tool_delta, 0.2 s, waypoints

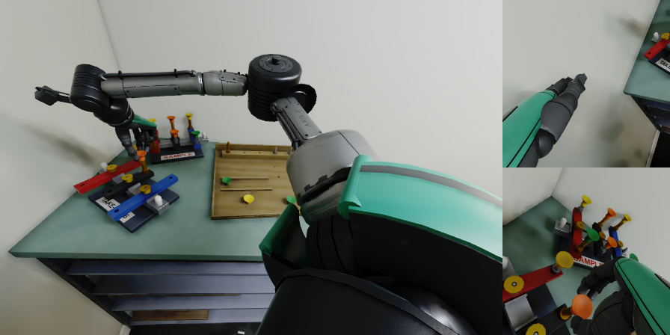R -302 290 430, -1 100 -1, -5 1 100, 27, tips 15 25 125, 24 67 125, 6 68 126, -10 43 56, -22 41 51. L -344 113 -1, -1 100 -1, 82 0 -57, 29, tips 55 -104 74, 27 -143 97, 4 -154 102, -18 -145 97, -40 -121 88. Base. Head -55 31. Camera 1303, 6 58 81, 99 -11 0

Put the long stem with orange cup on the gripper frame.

R500500500500500500485t500503500i500499500m500499500r500499500l501499501 L500500500500500500501t500500500i500501501m500501501r500500500l499498497 B500500500
